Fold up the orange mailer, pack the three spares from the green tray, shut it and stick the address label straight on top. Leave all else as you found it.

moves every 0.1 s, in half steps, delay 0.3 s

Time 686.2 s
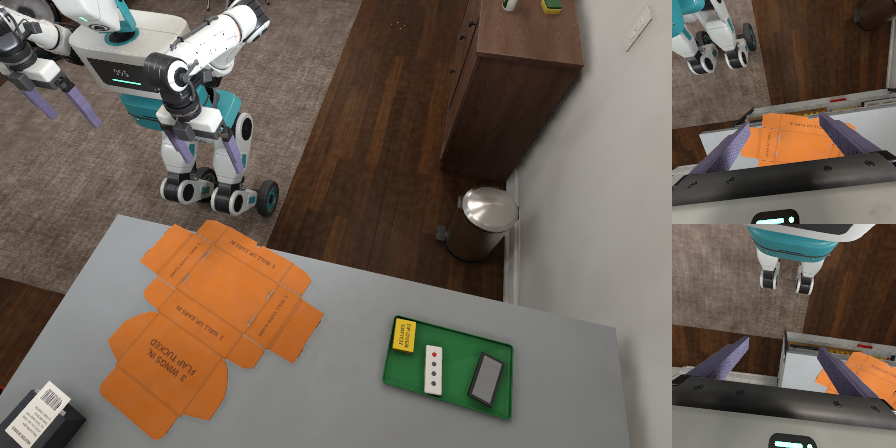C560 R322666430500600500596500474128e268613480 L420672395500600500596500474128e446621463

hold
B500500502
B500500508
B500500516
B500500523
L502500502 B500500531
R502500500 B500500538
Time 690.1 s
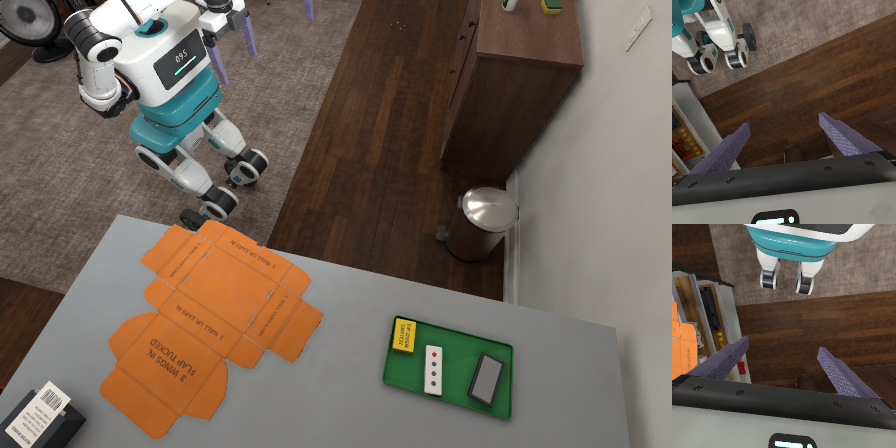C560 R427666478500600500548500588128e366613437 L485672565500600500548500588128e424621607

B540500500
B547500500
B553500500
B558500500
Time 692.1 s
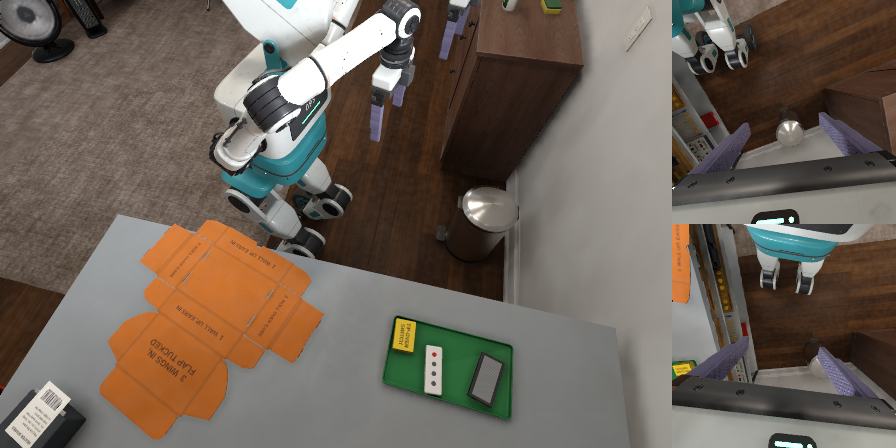C560 R532666420500600500548500587128e469613380 L590673507500600500548500588128e527621550

B514500500
hold
B500500496
B499500490
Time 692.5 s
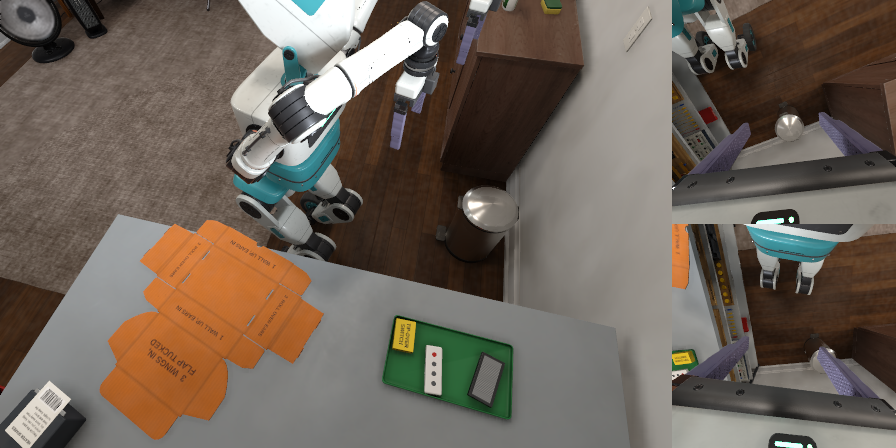C560 R542666415500600500548500587128e481613374 L600673501500600500548500588128e539621543

B500500482
B501500475
R500500498 L500500498 B501500468
B500500461
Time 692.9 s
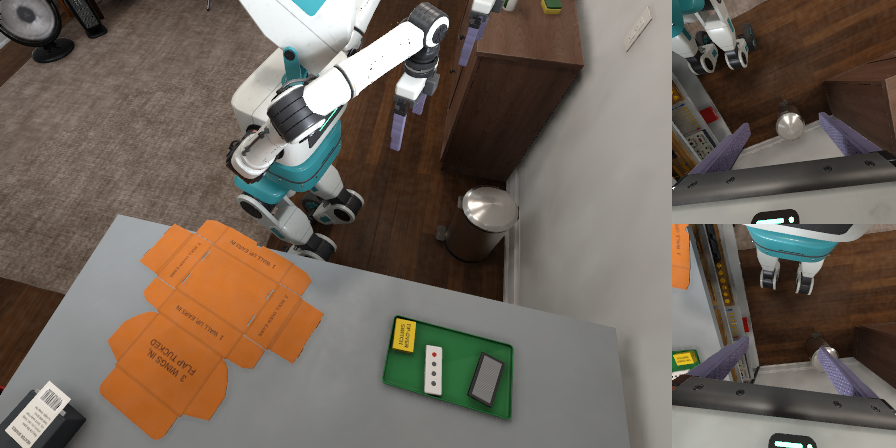C560 R542666413500600500550500587128e480613373 L601672499500600500550500587128e541621541

L499500496 B500500454
B500500447
B500500442
B500500437
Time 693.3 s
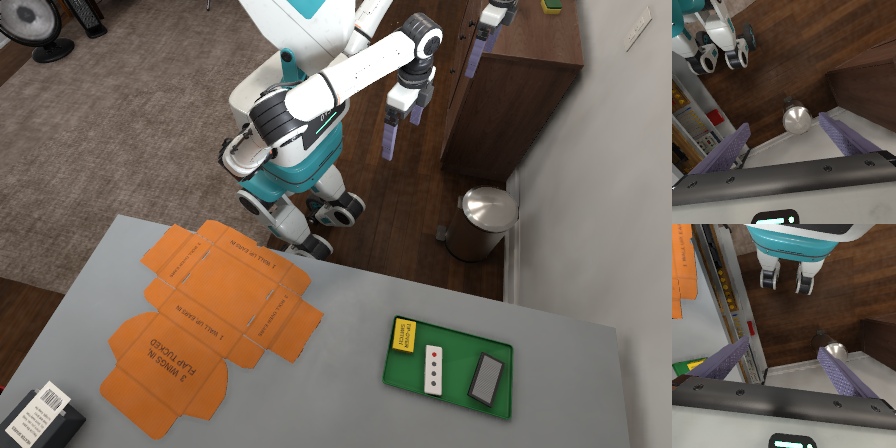C560 R537666404500600500559500581128e472613371 L605672483500600500559500581128e549621533

R498500500 B500500432
B500500427
L500500498 B500500424
B500500422
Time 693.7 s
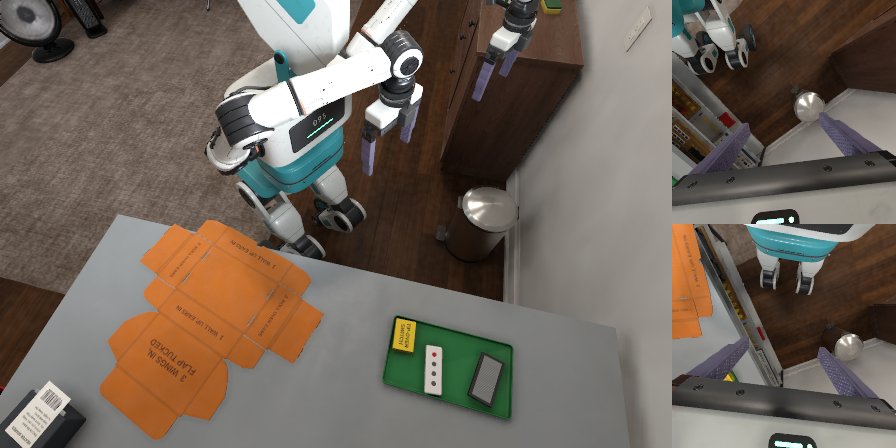C560 R526666391500600500573500569128e457613370 L607672456500600500573500569128e561621516

B500500420
B500500418
B500500417
B500500417
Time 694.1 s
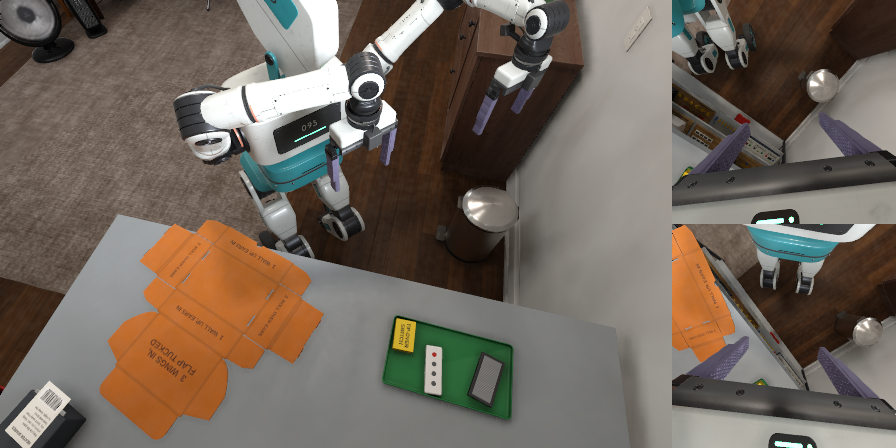C560 R509666378500600500587500550128e437613373 L603673421500600500587500550128e572620491

B500500418
B500500419
B500500421
B500500424
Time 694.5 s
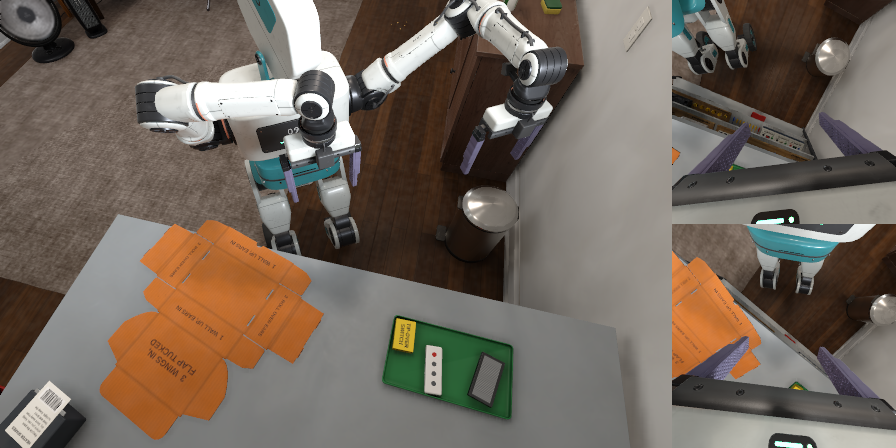C560 R487666368500600500596500526128e417613381 L589673386500600501596500527128e577620462

B500500428
B500500432
B500500436
L502500500 B500500442
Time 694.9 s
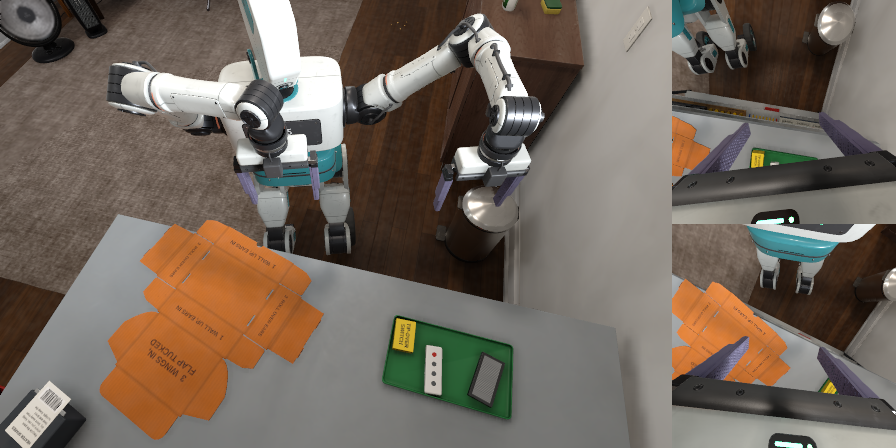C560 R465666364500600500600500503128e400613394 L569673358500600500600500503128e575620434

B500500448
B500500453
L500500502 B500500460
B500500467
